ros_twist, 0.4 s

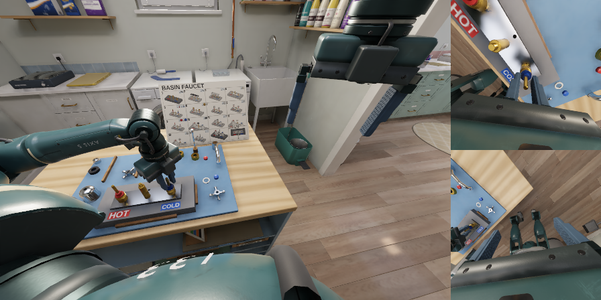R 388 -66 358, 0 0 -100, 0 -100 0, 110. L 325 295 103, -1 0 -100, 96 -26 -1, 22. Base. Camera 109 28 493, 71 25 -66, 33 -94 0

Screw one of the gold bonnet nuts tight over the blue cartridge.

right_twist: {linear: {x: 0.000, y: 0.000, z: 0.000}, angular: {x: 0.00, y: 0.00, z: 0.00}}
right_gripper: {position: 0.110}
left_twist: {linear: {x: 0.018, y: 0.001, z: 0.115}, angular: {x: 0.00, y: 0.00, z: 0.25}}
left_gripper: {position: 0.051}
cmd_vel: {linear: {x: 0.000, y: 0.000}, angular: {z: 0.000}}
